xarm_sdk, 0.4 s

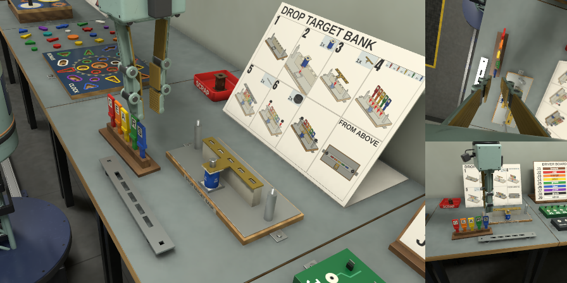R 337 -586 153, 0 -1 -100, 99 16 0, 30. Base. Camera 81 -1218 506, 45 71 -54, 86 -51 6
arm.set_servo_cartesian([336.8, -585.9, 153.3, 179.9, 0.5, 99.0])
arm.set_gripper_position(145)
base.move(0.0, 0.0, 0.0)

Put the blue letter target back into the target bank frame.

arm.set_servo_cartesian([328.9, -572.4, 133.2, 180.2, 0.0, 94.5])
base.move(0.0, 0.2, 0.0)
